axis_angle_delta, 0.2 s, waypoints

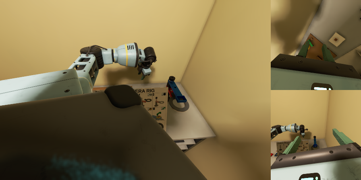R 379 -63 1371, 52 85 -7, 84 -50 20, 110. L 469 548 993, 2 38 -92, -13 -92 -38, 44. Base. Head 57 43. Camera 111 70 1400, 39 61 -69, 84 -54 0

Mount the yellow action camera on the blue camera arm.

right position: 0.0 0.0 0.0; rotation: 0.09 0.72 -0.68 0.2
left position: -3.5 4.0 -1.7; rotation: 0.16 -0.37 0.91 30.1
base: -0.1 0.0 0.0
head: -0.1 0.0
